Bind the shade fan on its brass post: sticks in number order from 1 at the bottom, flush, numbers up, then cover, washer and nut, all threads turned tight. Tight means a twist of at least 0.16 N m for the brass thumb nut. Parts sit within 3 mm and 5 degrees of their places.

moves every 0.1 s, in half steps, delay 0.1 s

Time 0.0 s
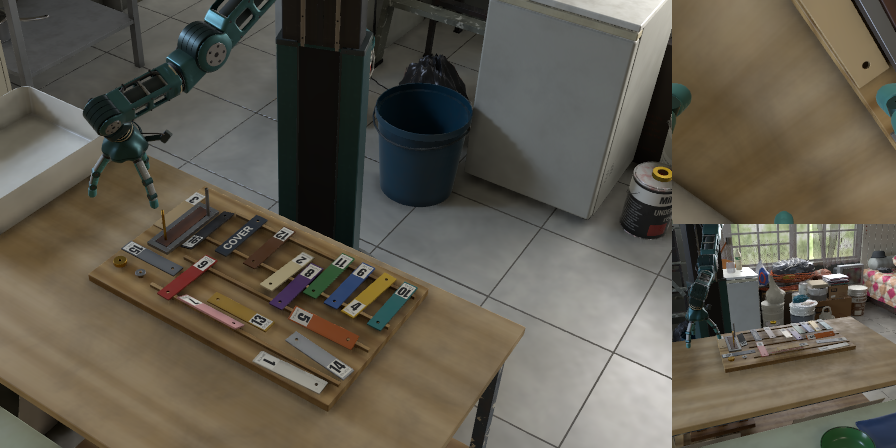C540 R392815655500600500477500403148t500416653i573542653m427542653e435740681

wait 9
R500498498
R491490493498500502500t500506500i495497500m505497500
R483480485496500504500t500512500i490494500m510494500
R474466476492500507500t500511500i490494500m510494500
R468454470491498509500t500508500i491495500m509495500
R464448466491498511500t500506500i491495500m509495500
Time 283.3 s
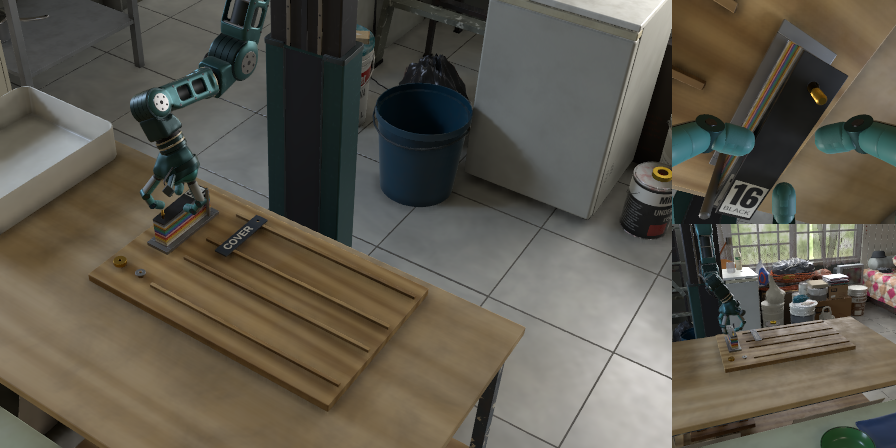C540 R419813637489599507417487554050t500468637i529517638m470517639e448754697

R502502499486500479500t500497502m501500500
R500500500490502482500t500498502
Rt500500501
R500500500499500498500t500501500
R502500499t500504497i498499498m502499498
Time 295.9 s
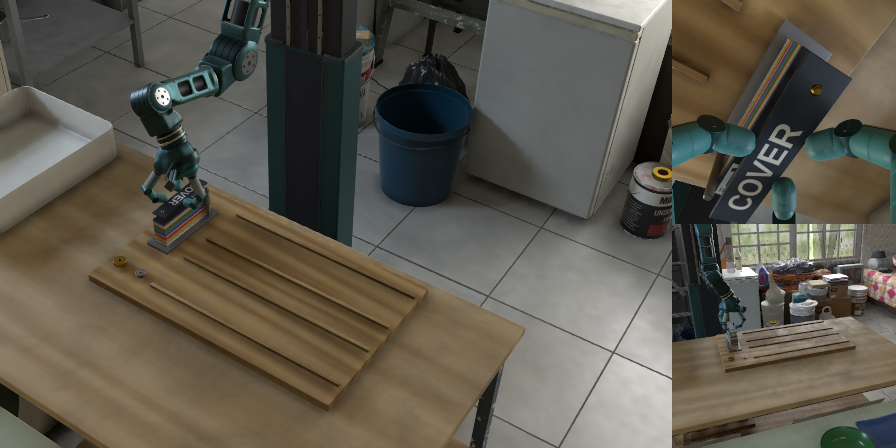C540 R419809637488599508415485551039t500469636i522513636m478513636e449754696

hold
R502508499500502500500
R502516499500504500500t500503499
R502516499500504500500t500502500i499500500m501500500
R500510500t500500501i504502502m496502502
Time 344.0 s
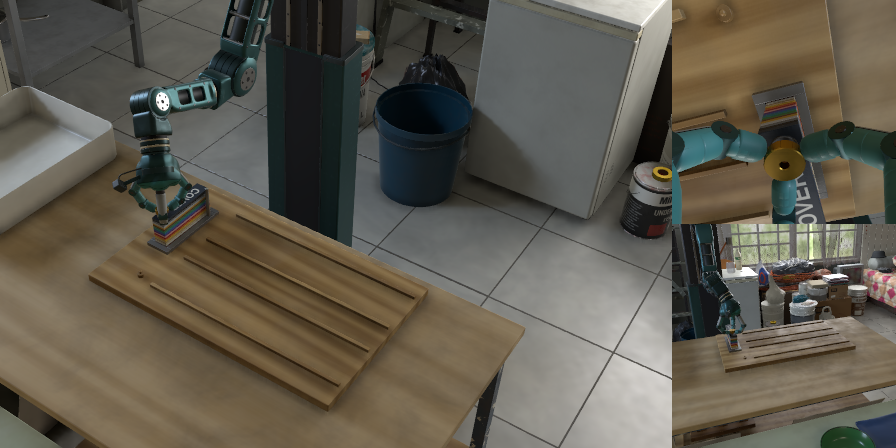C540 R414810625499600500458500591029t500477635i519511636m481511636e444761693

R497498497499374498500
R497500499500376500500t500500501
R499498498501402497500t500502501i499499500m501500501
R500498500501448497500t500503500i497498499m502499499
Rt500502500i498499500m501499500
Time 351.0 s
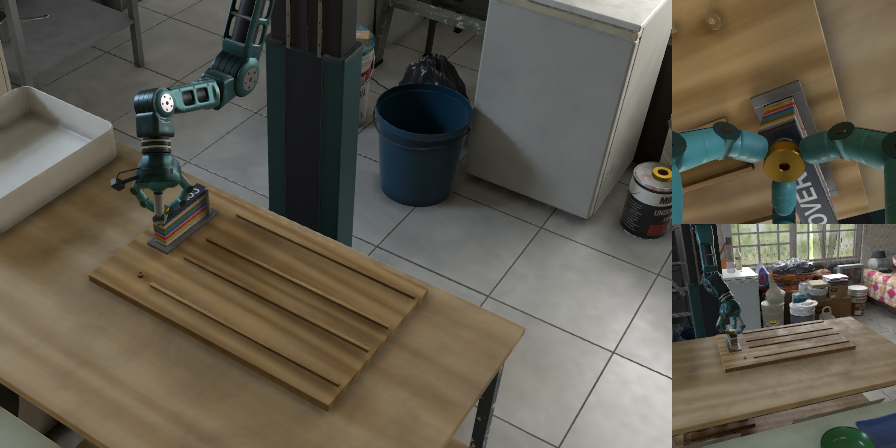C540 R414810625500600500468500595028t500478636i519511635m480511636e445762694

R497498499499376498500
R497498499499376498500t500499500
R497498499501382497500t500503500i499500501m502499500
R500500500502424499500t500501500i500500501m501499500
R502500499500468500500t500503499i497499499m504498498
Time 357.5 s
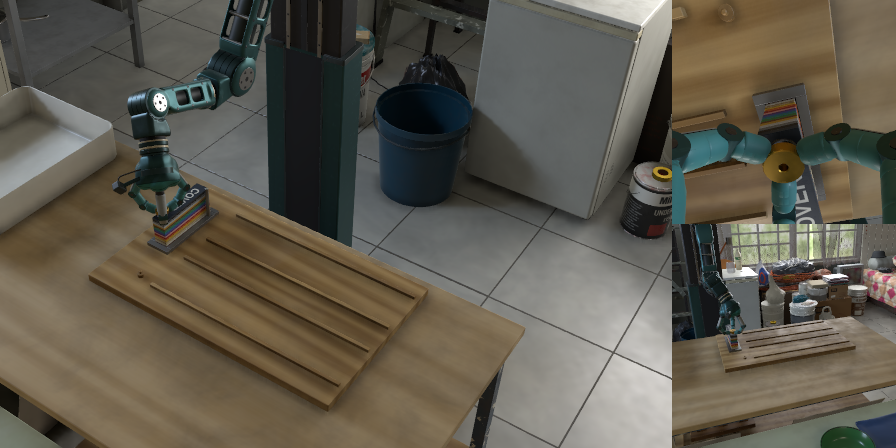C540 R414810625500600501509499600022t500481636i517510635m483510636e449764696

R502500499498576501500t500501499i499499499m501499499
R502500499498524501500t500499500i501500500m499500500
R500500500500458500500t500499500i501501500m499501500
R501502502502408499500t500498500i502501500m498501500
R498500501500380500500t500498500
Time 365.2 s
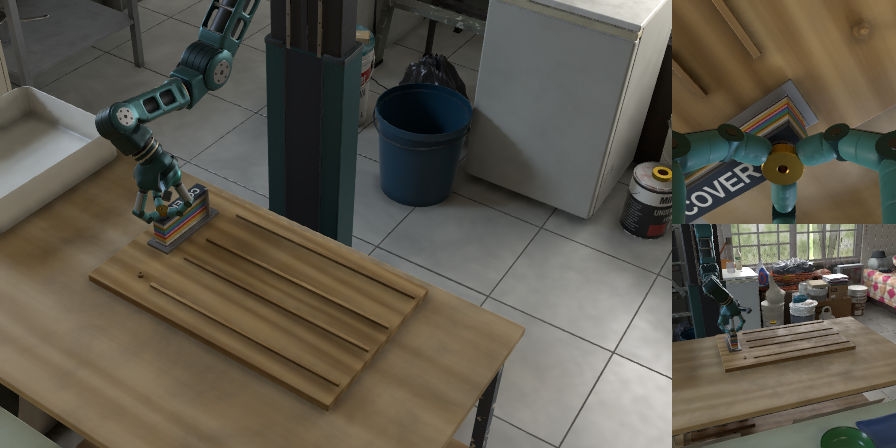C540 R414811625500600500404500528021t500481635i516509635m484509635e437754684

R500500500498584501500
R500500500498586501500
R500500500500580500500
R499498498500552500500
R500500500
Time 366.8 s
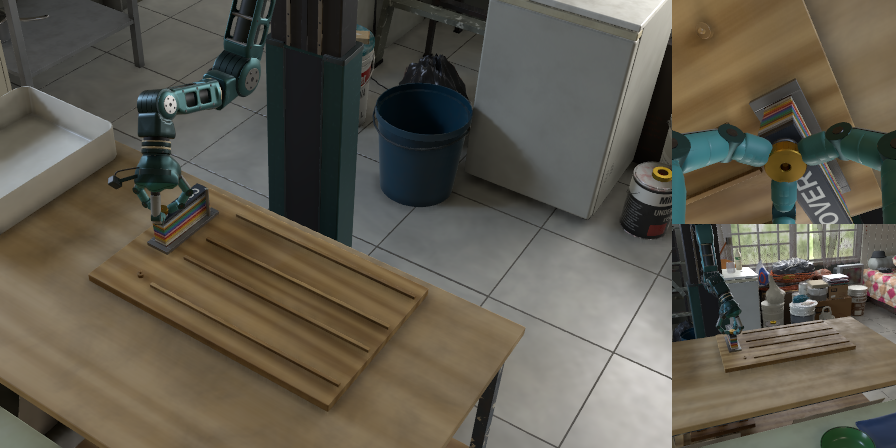C540 R414810625500600500516500599020t500482634i518510635m486508634e452766698

R500500500500522500500
Rm513492492
hold
Rt500506496i490494494m511493493
Rt500502499i496498498m504497498
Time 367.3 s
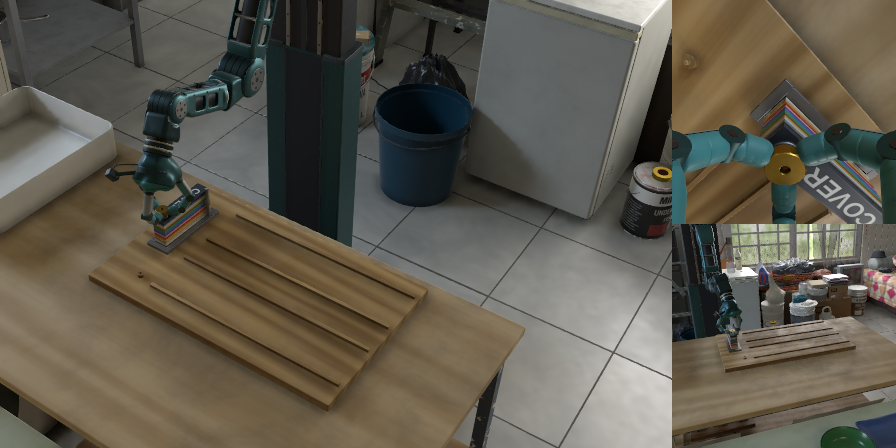C540 R414810625500600499531501595021t500482634i517510634m484509635e452766698

R503500501t500499500i500500501m500500501
Rt500499500i501501500m499500500
Rt500498500m499501500
Rt500498499i502501499m498501499
Rt500498499i502501499m498501499
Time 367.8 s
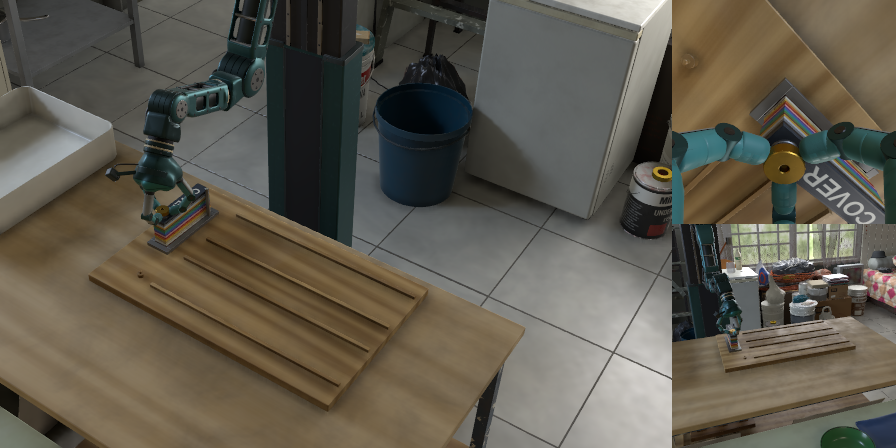C540 R415810625500600500532500595026t500479635i519511635m482511635e452766698

R500500500t500498500m498501500
Rt500499500
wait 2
Rt500499502i500500502m499500501
R500500500500494500500
R499500503500452500500
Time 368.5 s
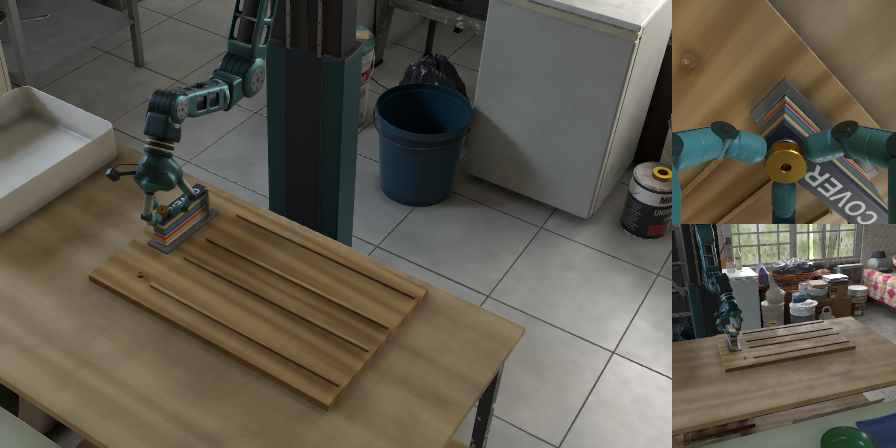C540 R415810625500600500530500595031t500477636i521512636m480512636e452766698

R499498503502406499500
R497498499500380500500
R497498497499376498500
R497500499499376498500
R497498499499374498500
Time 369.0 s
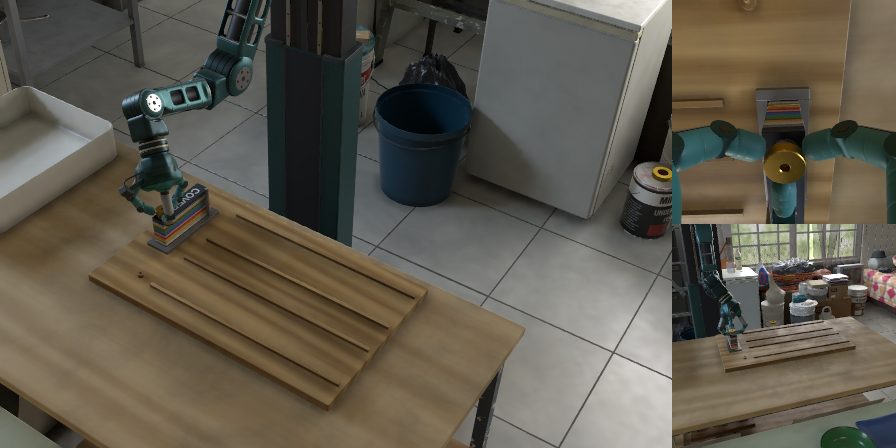C540 R414810625499600500439500580031t500476636i521512637m479512636e443760692

R499498498499374498500
R499498498501382497500
R500498500501424497500
hold
R500500500
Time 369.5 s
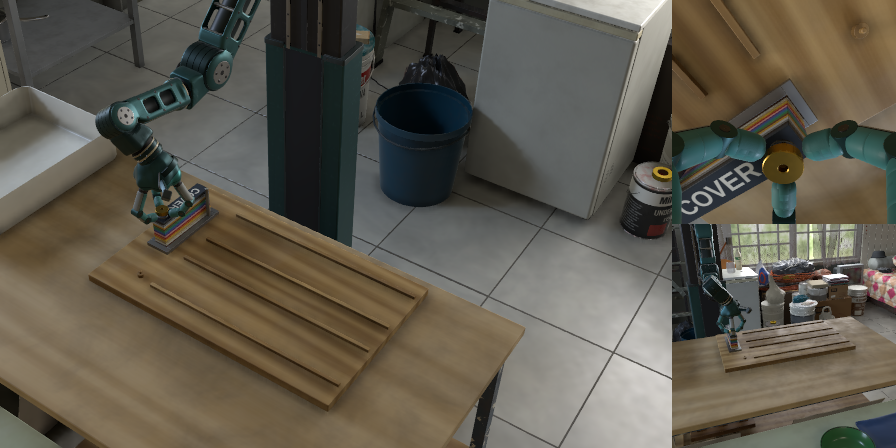C540 R414810625501600500401501513031t500476636i521512637m479512636e435751681

hold
R500500500500500500500t500503501i497499500m502499501
R500500500t500508501i493496500m507496501
Rt500503500i498499500m503499500
Rt500502498i496498497m504498497
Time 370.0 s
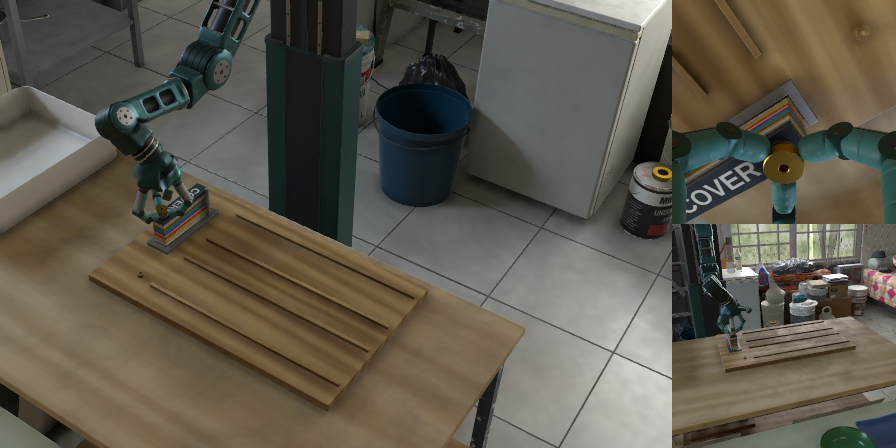C540 R414810625501600500401501513024t500480638i517510637m482510638e435751680

Rt500506494i491495492m510494492
Rt500511491i485491488m515491487
Rm514492489
Rt500508495i489494493m512493492
Rt500505497i492496495m509495494
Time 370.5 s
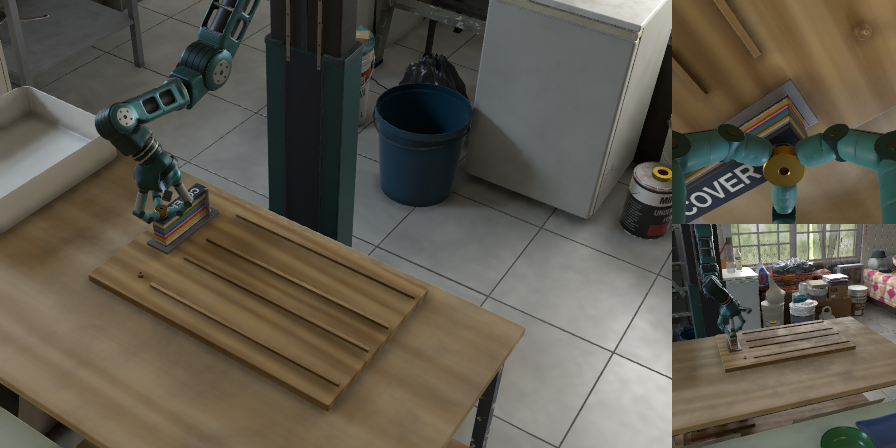C540 R414810625501600500401501513021t500481635i515509634m483510635e435751680

hold
hold
R500498500500506500500
R500500500501532502500
R500500500501562502500
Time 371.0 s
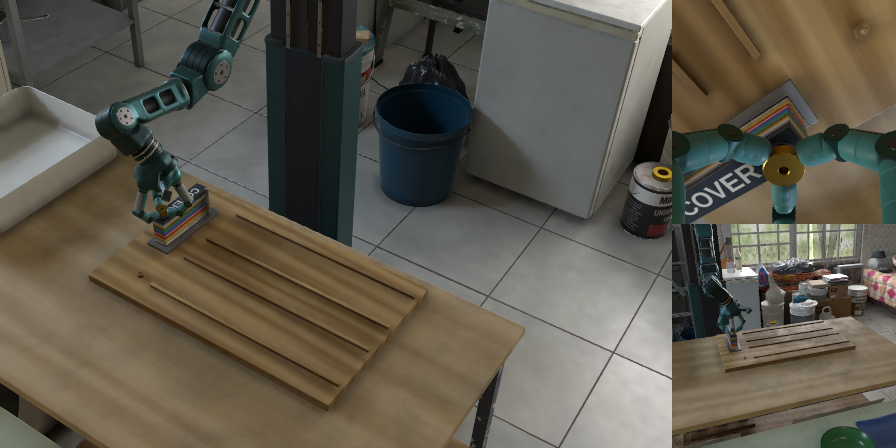C540 R414810625500600500402500522021t500481635i516509635m483510635e436752682

R501500502500580500500
R501500504500584500500t500507496i491495494m511493492
R501500502498586501500t500509495i489494493m512493492
R502500499498580501500t500511493i488493492m512492491
R501500497498552501500i487492491
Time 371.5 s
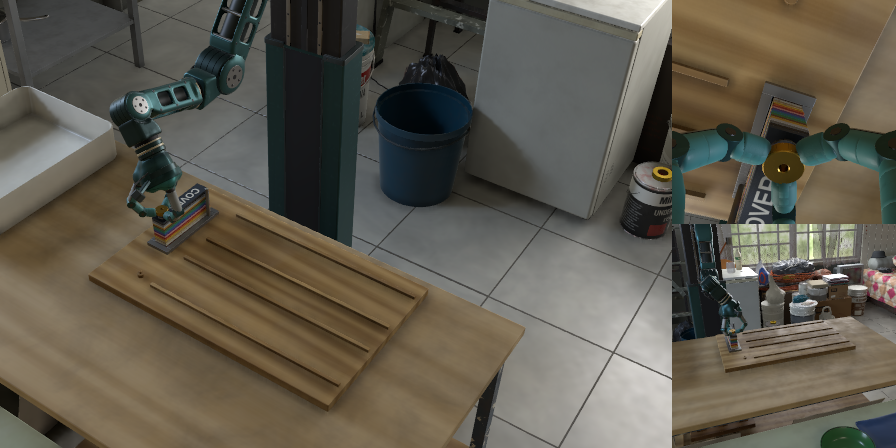C540 R414810625500600499440500580021t500481635i516510635m484509634e443760692

Rt500509494i486492490
R501500502500504500500
hold
Rt500507496i490494493m510493493
Rt500502499i496498498m504498498
Rt500499500i500500501m500500501
Rt500499500i501500500m499500500
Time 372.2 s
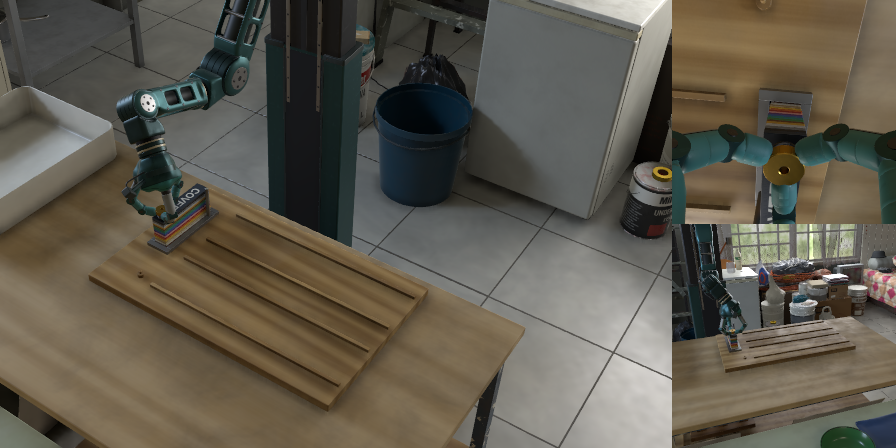C540 R414810625500600499448501585023t500480635i517510636m482510635e444761693

Rt500498499i501501499
Rt500498499i501501499m498501499
Rt500497499i502501499
Rt500498500m498501500
Rm499500500
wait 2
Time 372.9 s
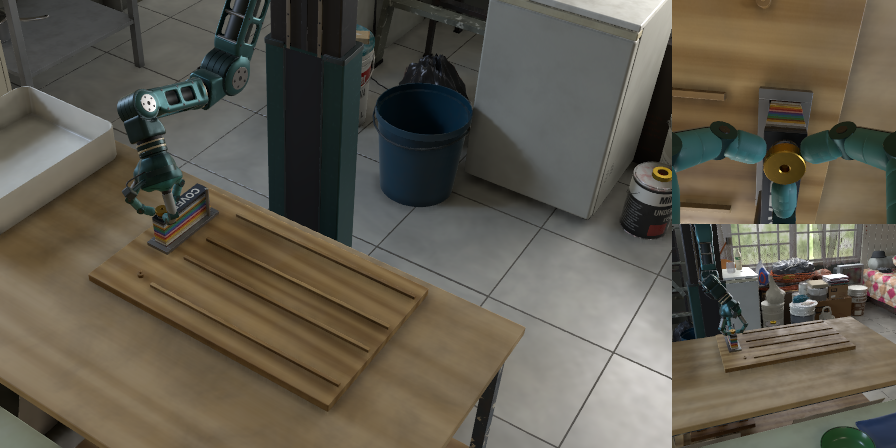C540 R414810625500600499448501585030t500477635i520511635m480512635e444761693

hold
Rt500500501i501501501m500500501
R500502500t500499501m499501501
Rt500499501i502501501m499501501
Rt500499501i501501501m499501501
Rt500499501
hold
Rt500503500i498499500m502499500
Rt500509500i493496500m507496500
Rt500506500i495497500m505497500
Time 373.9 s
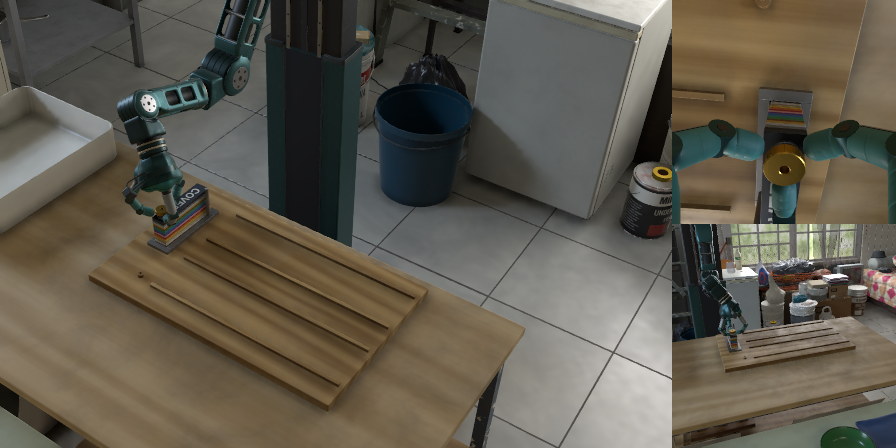C540 R414811625500600499448501585030t500477636i520512636m480512636e444761693

Rt500502498i495497497m504497497
Rt500506494i490494491m510494492
Rt500509493i487493490m512493490
Rt500510495i487492492m512493492
Ri488493493
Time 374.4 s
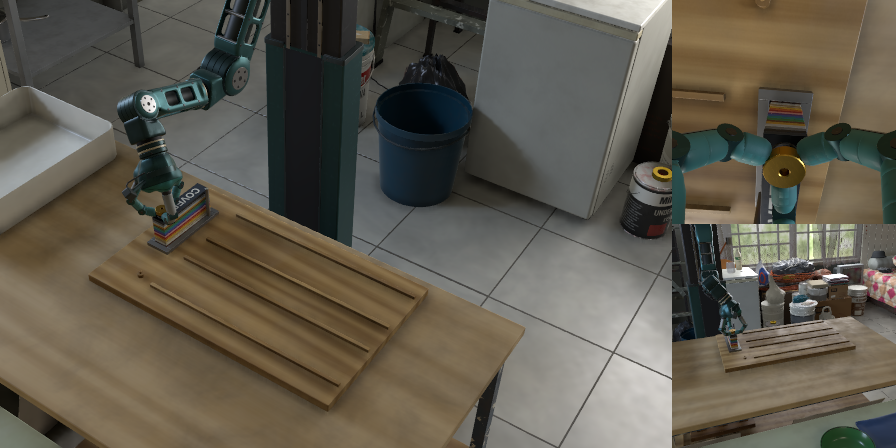C540 R414811625500600499448501585021t500482635i516509635m483510635e444761693

hold
Ri488493492
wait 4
R501498502
hold
hold
hold
R501498502500532500500
R501498502500564500500
R503498501500582500500t500509494i487492491m513492491
R504498501500584500500t500511493i485492489m515491489
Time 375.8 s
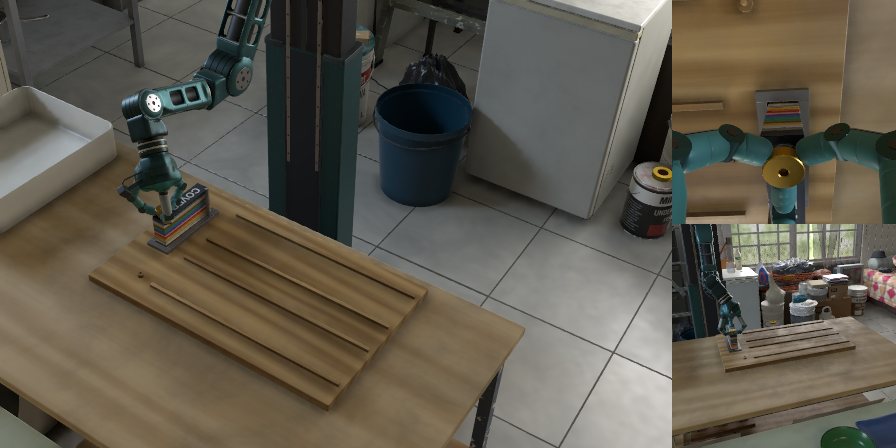C540 R414811625500600500473500596021t500481636i516509635m484509635e448764696

R501498497501584502500t500514491i484491488m516491488
R501498497501578502500t500514490i483490487
R500498500498552501500t500513491i481489486m515491489
Rt500512492
R501500502500506500500t500511492m517490487
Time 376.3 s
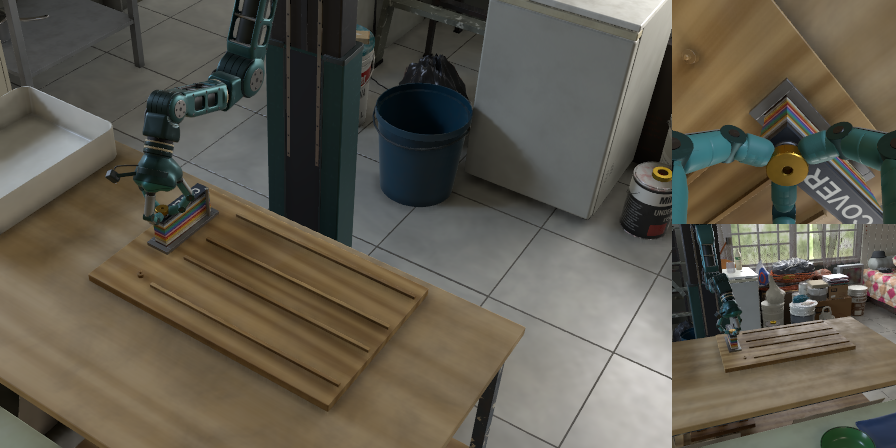C540 R414811625500600499531501595020t500483635i516509635m483510635e452766698

R503500501
hold
Rt500509494i487492490m514492490
Rt500503498i495497497m506497497
Rt500499500i500500501m501500500
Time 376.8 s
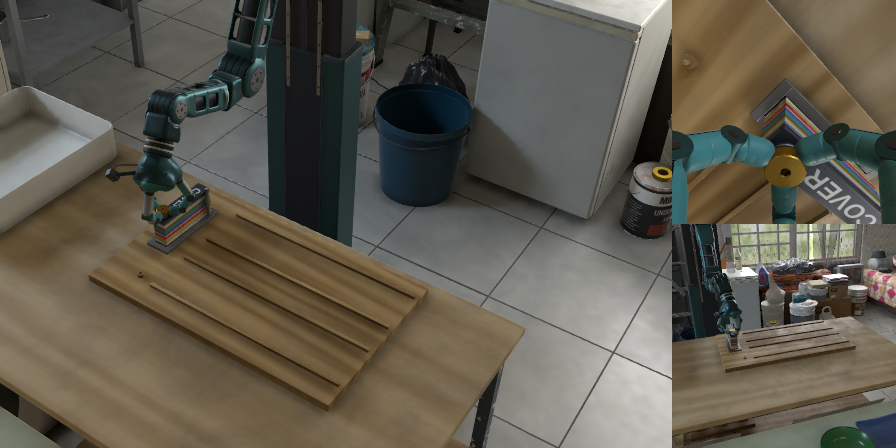C540 R414810625500600500531500595021t500482635i516509635m482510635e452766698

Rt500499500i501500500m499500500
Rt500498500i501501500
Rt500498499i501501499m499501499
Rt500497499i503502499m497502500
Rt500497499
Rt500498500m499501500
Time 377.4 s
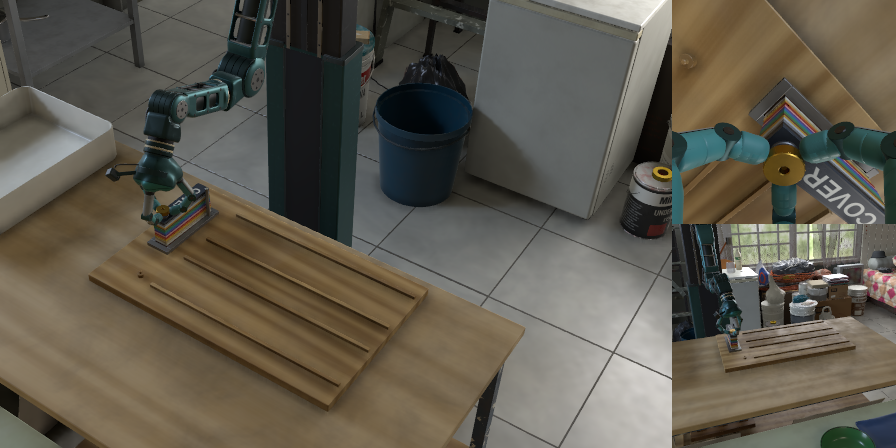C540 R415811625500600500532500595029t500478635i520512635m480512635e452766698

hold
Rt500499501
Rt500499501i500500501m500500501
Rt500499501m499500501
Rt500499501
Ri500500501
R500496500
R500482500
R500464500t500497500i503501500m498501500
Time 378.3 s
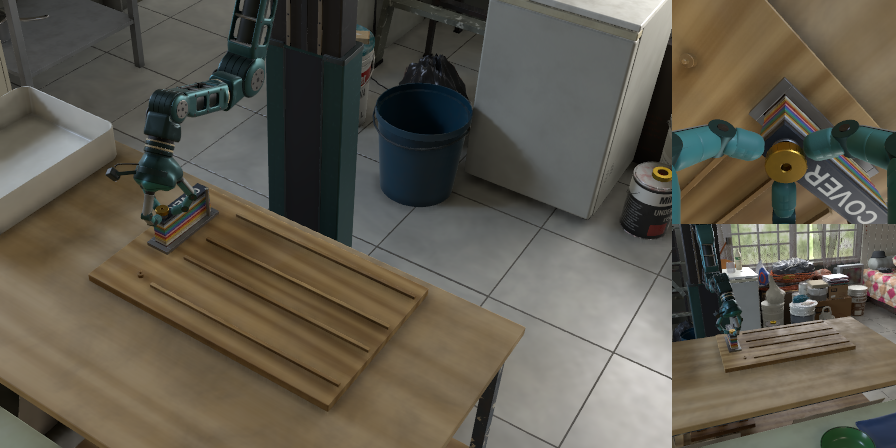C540 R415809625500600500532500595033t500475636i521512637m479512636e452766698

R500446500t500492501i507504501m493504501
R500436500t500492502i508504501m492504502
R500430500i505503501
R500432500
R500444500
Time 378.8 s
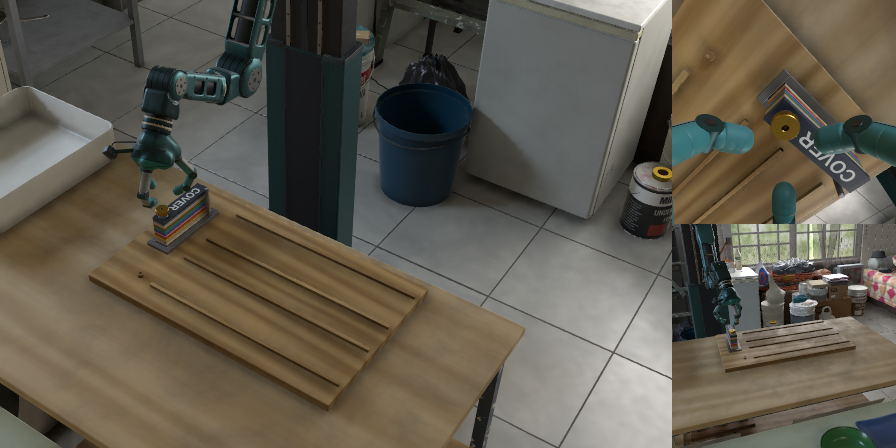C540 R415793625500600499532501595050t500467638i528516638m471517638e450764694

R500460500
R500480500
hold
R500500500
hold
hold
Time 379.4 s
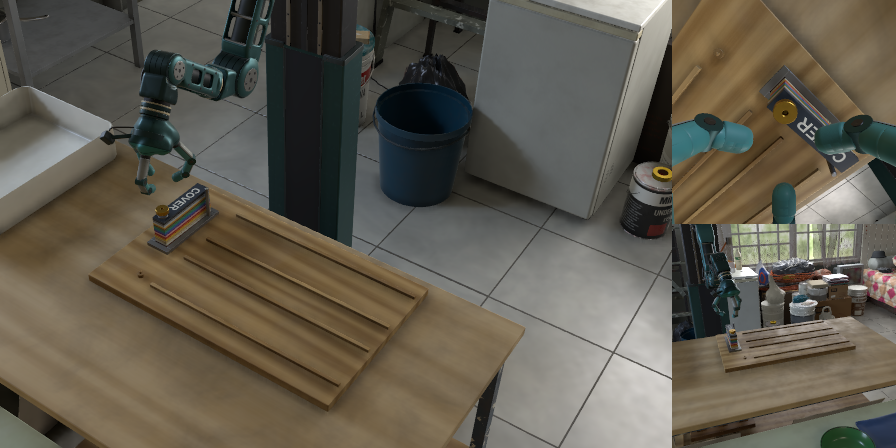C540 R415788625500600500532500595050t500466638i529517638m471517638e449763692

hold
hold
hold
R500502500
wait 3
R499502498500492500500t500506498i496498498m504497498
R499506498500484500500
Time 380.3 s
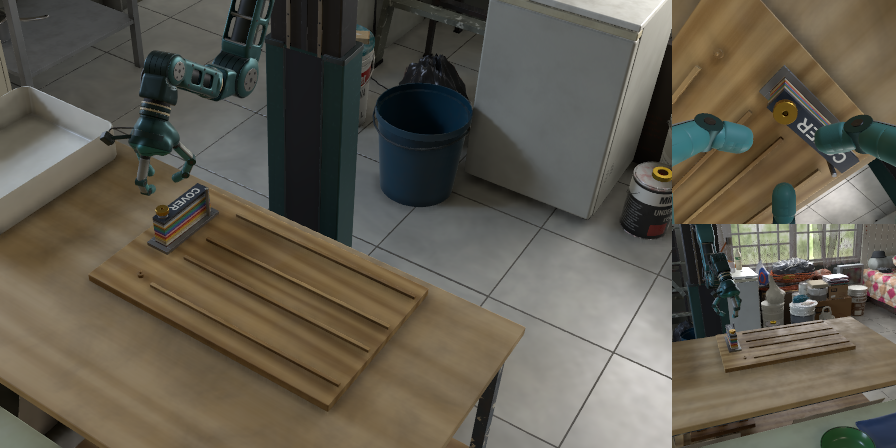C540 R415789625500600500530500595048t500468638i528516638m472516638e449763692

R498510501500476500500
R498514501500468500500t500501500i496497500m505497500
R500516500500464500500
R500516500500462500500t500502500
R500516500500462500500t500503499i499499499m501499499
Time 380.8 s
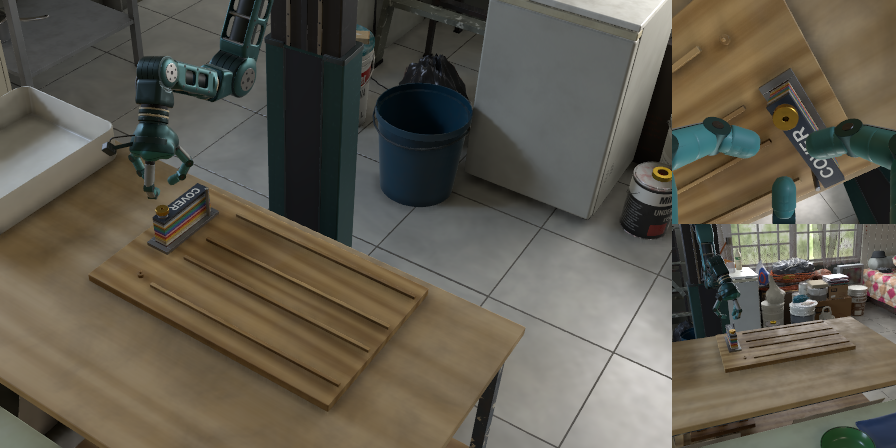C540 R414792625500600500503500600036t500472637i522513636m478513637e447762693

R500516500500462500500t500507497i495497496m505497496
R500516500500462500500t500500499i499499499m501499499
R500516500499464498500t500502499i495497498m505497498
R500516500499464498500t500498502i502501502m497501502
R500516500500462500500
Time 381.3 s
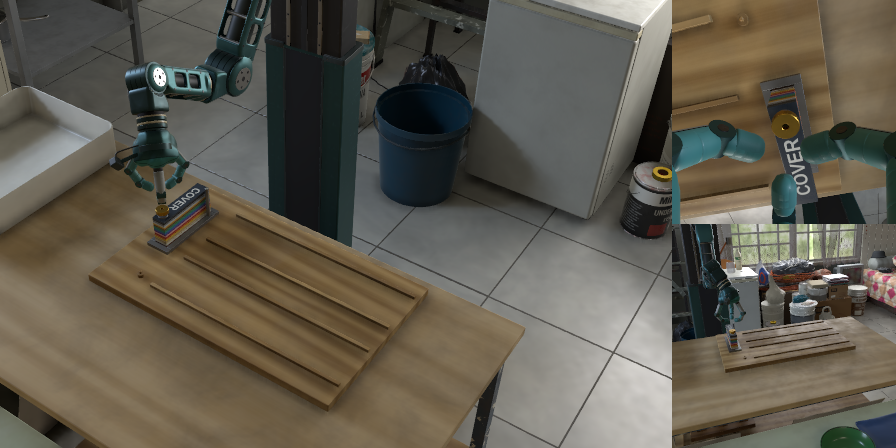C540 R414796625500600500470500595027t500476635i518511634m482510635e445761692

R498516501500462500500
R498516501500462500500
R500516500500462500500
R500514500500462500500
R500516500502464499500
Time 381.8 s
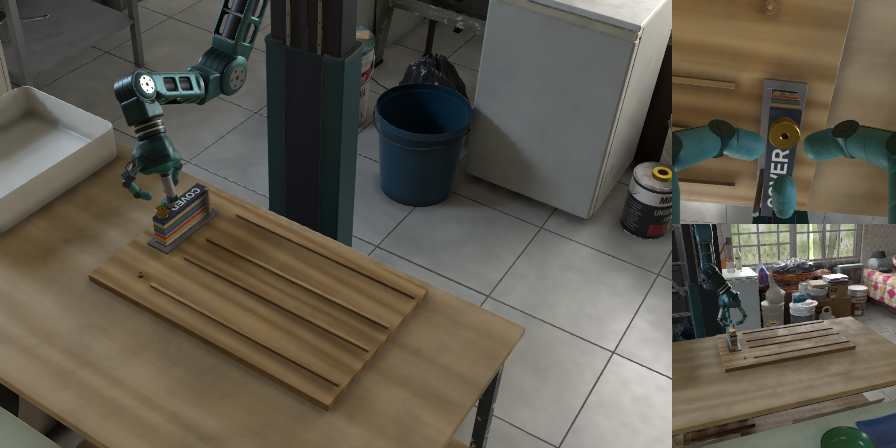C540 R414800625499600500440500580033t500475637i521512636m478512636e442760690

R500516500502464499500
R500516500500464500500
R500516500499464498500
R498520501499472498500
R500526500500480500500
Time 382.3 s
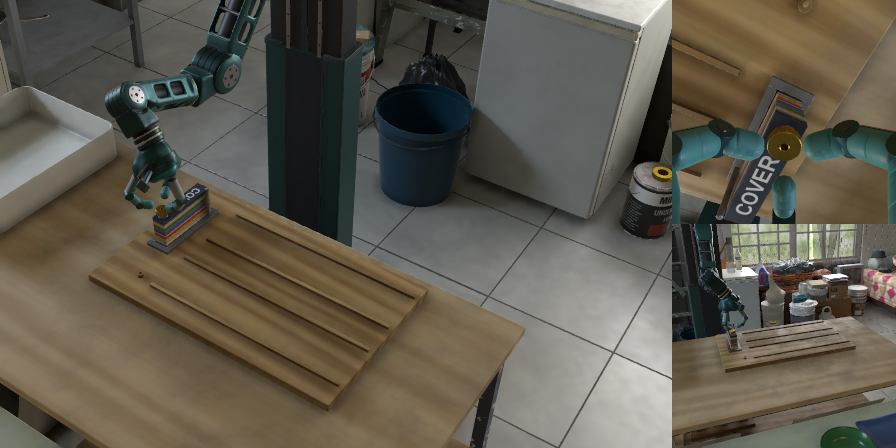C540 R414805625500600500418500558033t500475637i521512636m478512636e439757687

R500530500
R500528500
R500518500
hold
R500500500500500500500
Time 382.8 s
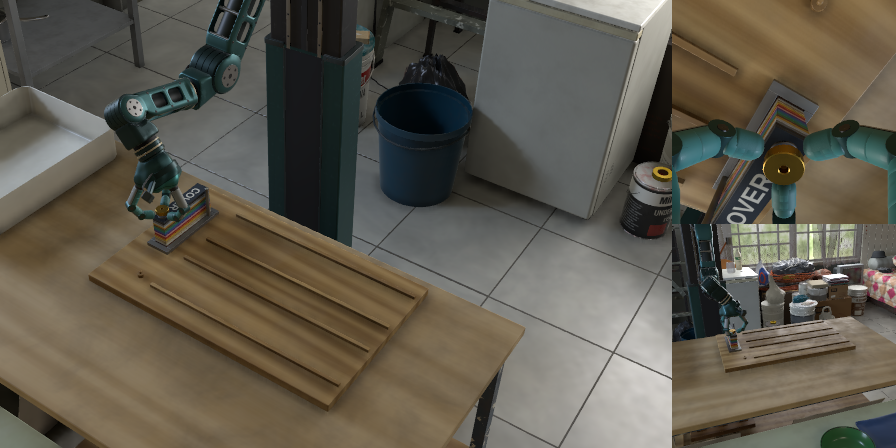C540 R414810625500600500416500554033t500475637i521512636m478512636e439757687

hold
Rt500504500i498499500m502499500
Rt500506500i496498500m504498500
hold
Rt500504500i496498500m504498500
Rt500498500i496498501m499500500
Rt500499499i499500500m501499499
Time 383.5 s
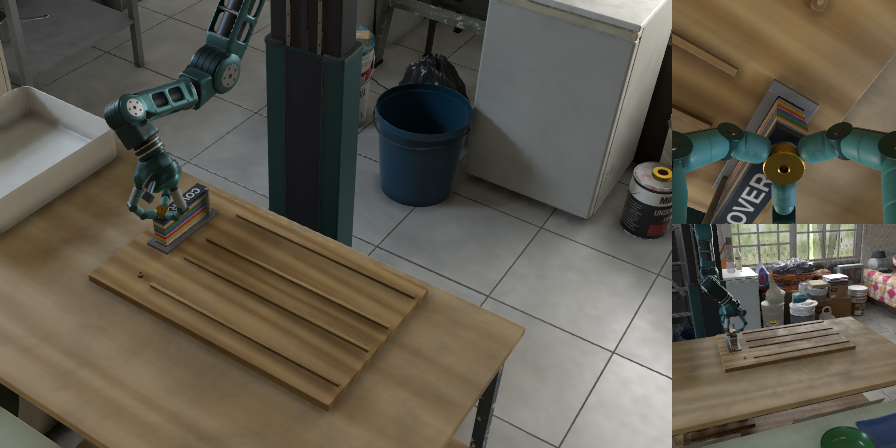C540 R414810625500600500416500555025t500479637i517510637m481511637e439757687

Rt500506496i492495494m510494494
Rt500512492i485492488m517490488
Rt500510494i487493490m514492490
Rt500511493i486492490m515491489
Rt500513492i485491488m517490487
Rt500514490i483490486m519489485
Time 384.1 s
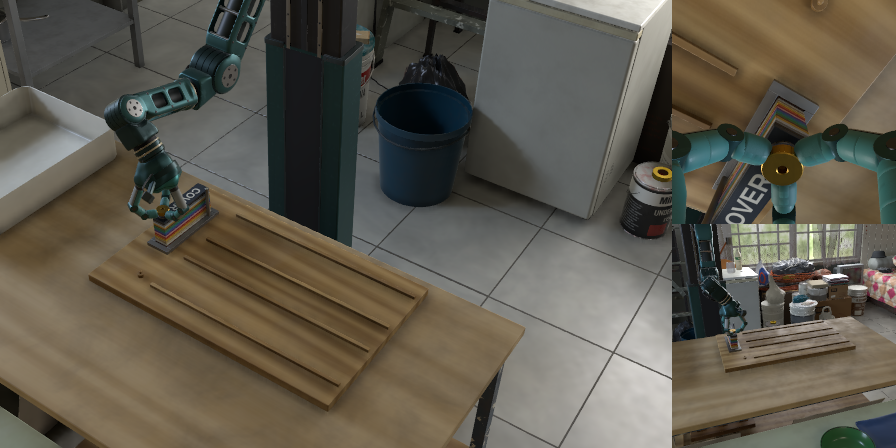C540 R414810625500600500416500554020t500481635i515509635m483510635e439757687

Rt500516489i481489484m520488483
hold
hold
R500496500m520488484
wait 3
R500496500500518500500
R500498500500538500500
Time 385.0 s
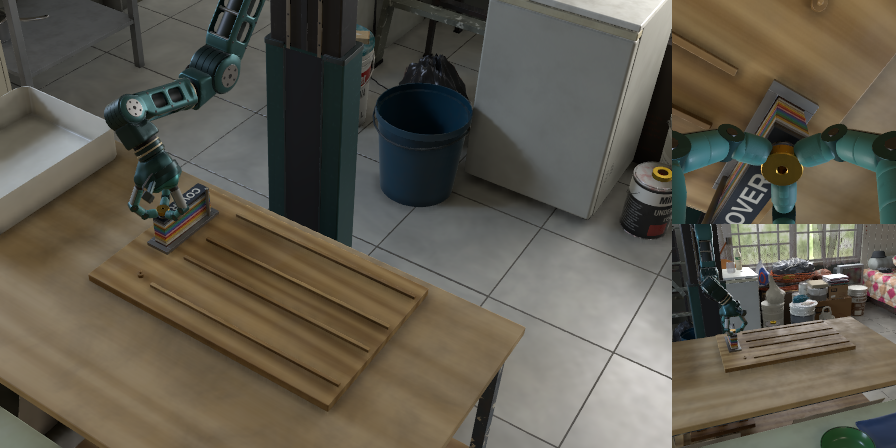C540 R414810625500600500418500558020t500481635i515508635m483510635e440757687

R500498500500548500500
R500498500500548500500
R499498498500548500500
R499498498501548502500
R500498500501548502500
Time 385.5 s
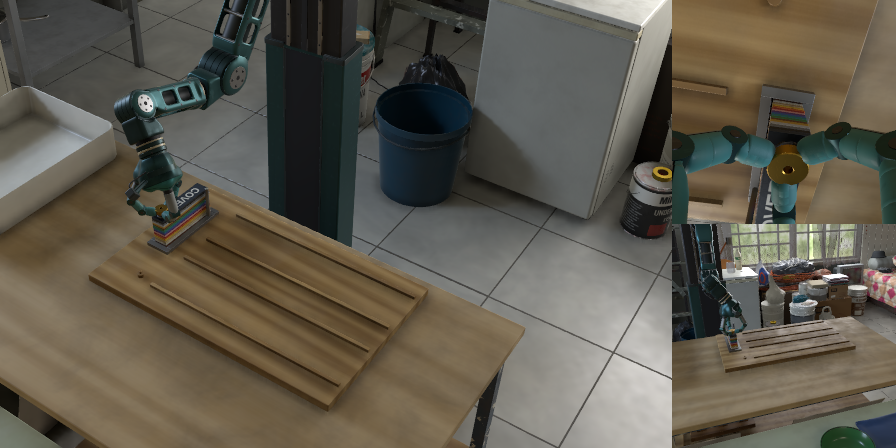C540 R414810625500600500448500585020t500484634i516509635m483510635e444761692

R501498502500548500500
R501500504498548501500
R503500503500550500500
R505500502500550500500t500513491i482490486m523487482
R500500500500482500500
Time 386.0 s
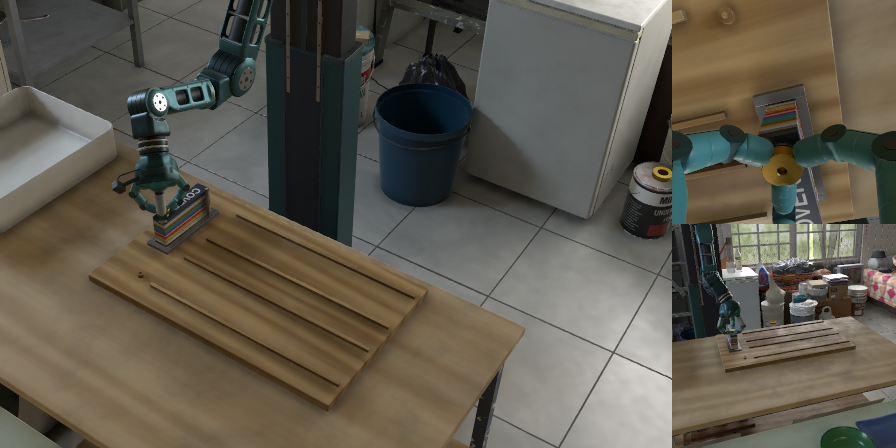C540 R414810625501600500486500599020t500481636i514508634m483510635e448764696

Rt500517488i483490487
hold
R497498499
hold
hold
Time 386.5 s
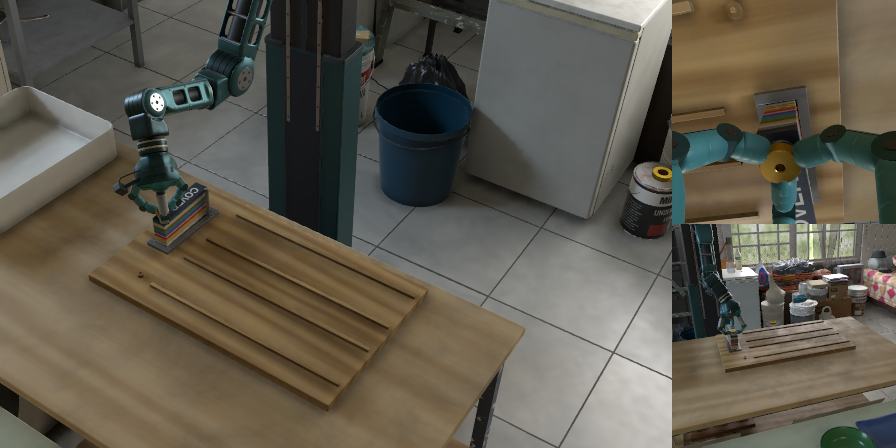C540 R414810625500600500470500596019t500480636i514508634m484509635e446763695

R500498500501514502500
R503500501501534502500
R503500501500548500500
R503500501500552500500t500516489i486491490m517490486
R502500499500556500500t500518487i484489487m519489483
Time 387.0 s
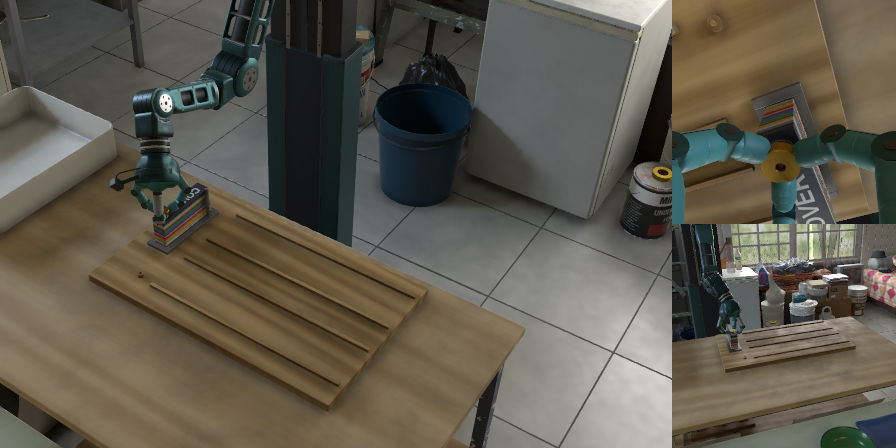C540 R414810625500600500498500600020t500481636i515509635m484509635e449765697

R502502499501556502500i482488486m519489484
R502500499500542500500t500514489i479487483
R503500501500522500500t500513490i479486483m518490486
Ri479486483
Ri479486484
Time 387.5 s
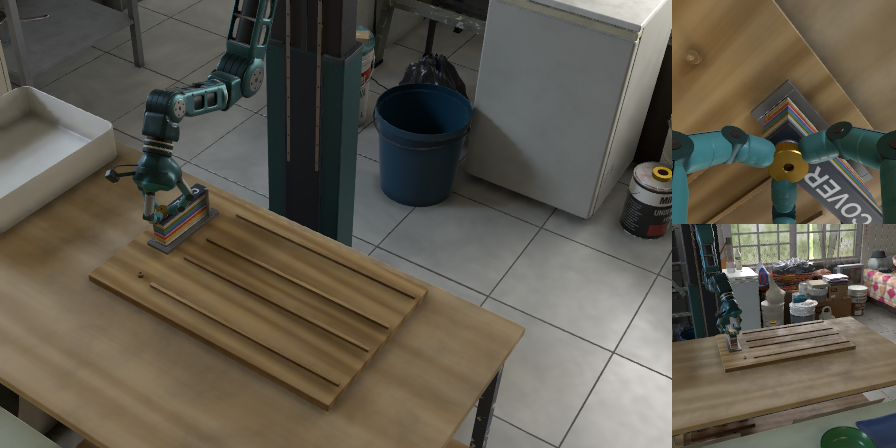C540 R414810624499600500526500597020t500484634i517510636m484509634e452765697

Ri479487484m518490486
Rt500506496i489493494m510495495
Rt500499500i500500501m501499500
Ri501500500m501500500
Rt500499499i501501499m500500499
Rt500499499i501501499m499500499
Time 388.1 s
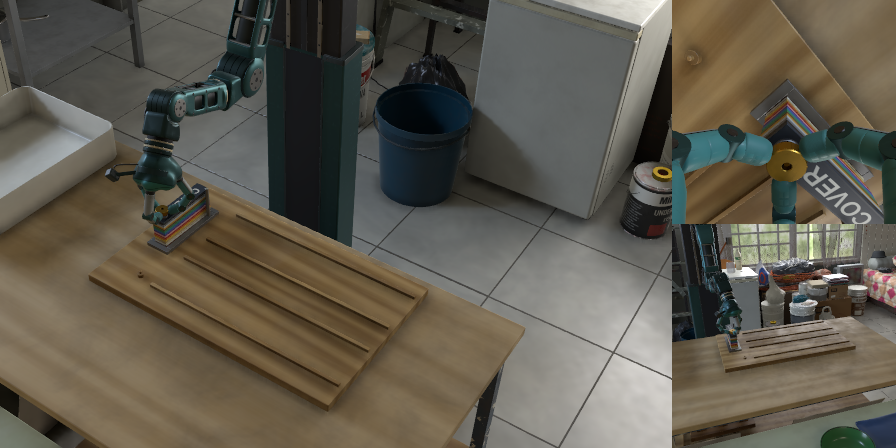C540 R414810625499600500527500596024t500481635i519511636m483510635e452765697

Rt500498499i502501499m498501499
Rt500497500i503502500m497502500
Rt500497500m498501500
Ri501501500
Rt500498501m499500501
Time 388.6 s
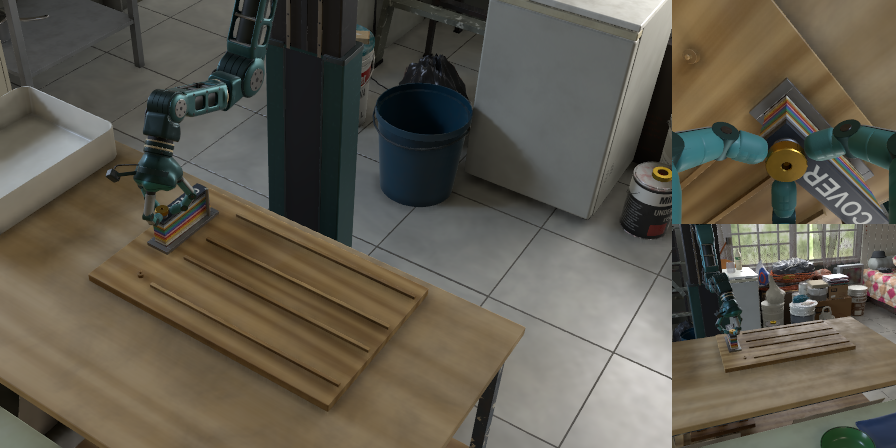C540 R415810625499600500527500596031t500477635i522513636m480512635e452766698

hold
Rt500498502m499501502
hold
Ri500500501
hold
hold
hold
R500502500
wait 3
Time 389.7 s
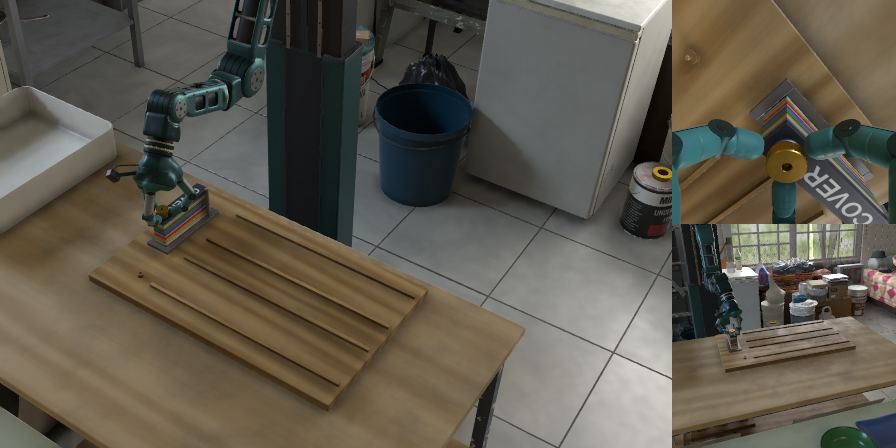C540 R414810625499600500527500596033t500475637i522513637m479512637e452766698

R501484502
R498464501t500498500i502501500m497502500
R498444501t500492501i507504501m493504501
R500434500t500492502i507504502m492504502
R500430500501500497500
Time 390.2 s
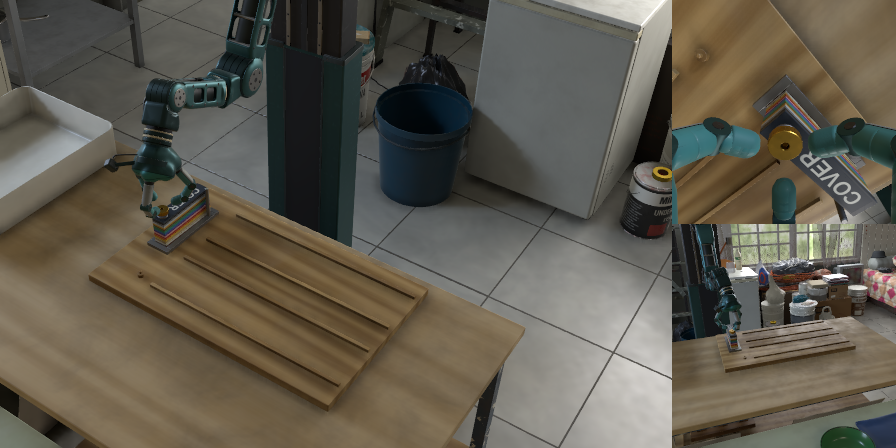C540 R414800625499600500527501596046t500469638i527516638m473515638e451765696

R500432500
R500444500
R500460500
R500478500
hold
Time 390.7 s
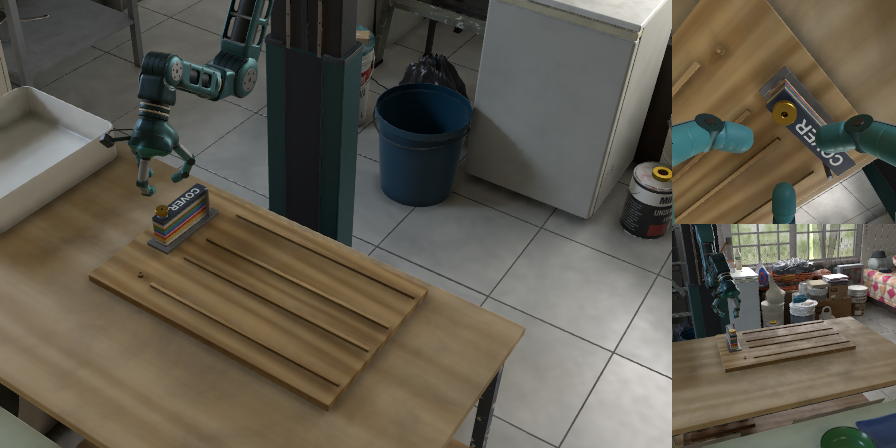C540 R414788625500600500527500596051t500467639i529517639m471517638e448762692

hold
hold
hold
hold
hold
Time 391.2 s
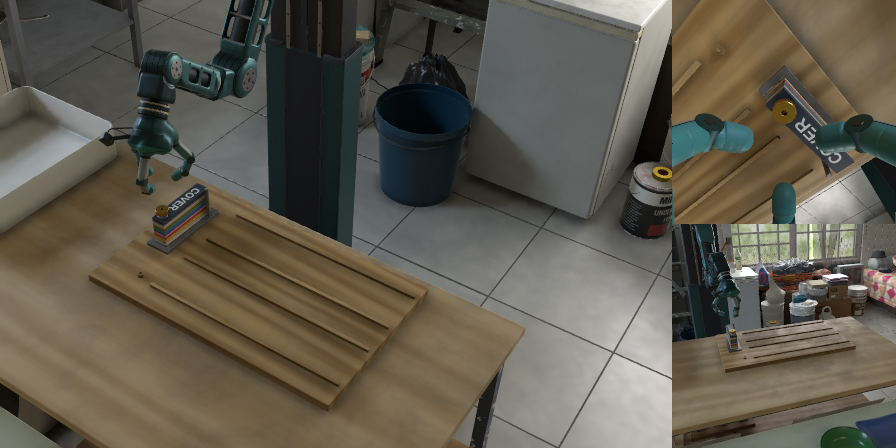C540 R414788625500600500527500596051t500467639i529517639m471517639e448762691

hold
hold
hold
hold
hold
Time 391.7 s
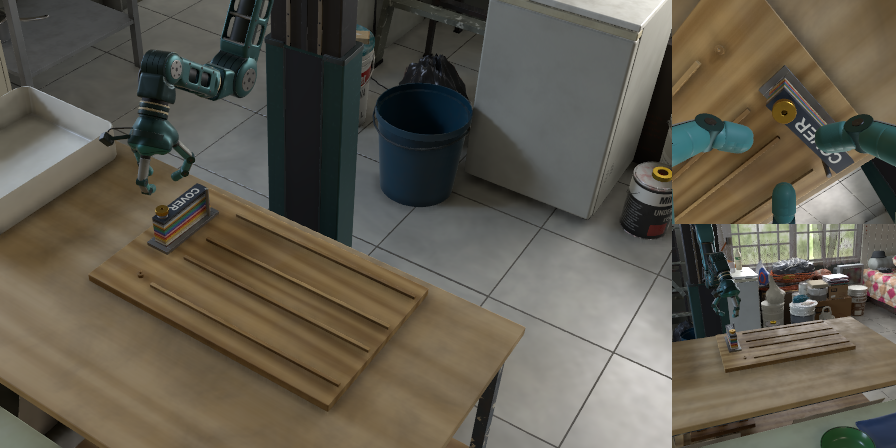C540 R414788625500600500527500596051t500467639i529517639m471517638e448762691

done
